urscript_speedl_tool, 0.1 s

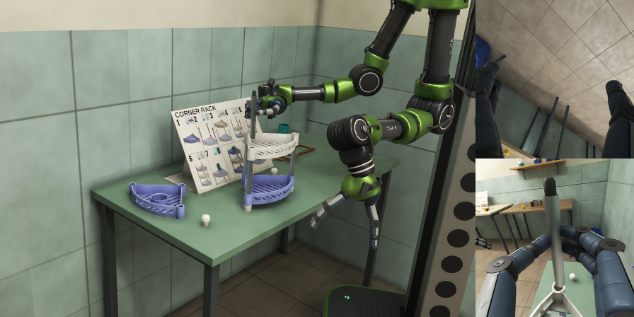R 71 336 1362, -52 3 -86, -86 2 52, 10, tips 0 -12 144, 12 14 146, -12 14 146. L 277 513 948, -27 95 -19, 96 24 -13, 126, tips 0 75 145, 12 -74 147, -12 -74 147. Base. Camera 660, 2 34 94, 100 -5 0

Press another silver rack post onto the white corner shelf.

speedl(in_tool([-0.006, -0.007, 0.005, 0.00, 0.00, 0.00]), a=5) # right
rq_move(255) # right
set_thumb([0.000, 0.000, 0.000]) # right
set_index([0.000, 0.000, 0.000]) # right
set_middle([0.000, 0.000, 0.000]) # right
speedl(in_tool([0.000, 0.000, 0.000, 0.00, 0.00, 0.00]), a=5) # left
rq_move(0) # left
set_thumb([0.000, 0.000, 0.000]) # left
set_index([0.000, 0.000, 0.000]) # left
set_middle([0.000, 0.000, 0.000]) # left
set_base([0.000, 0.000, 0.00])
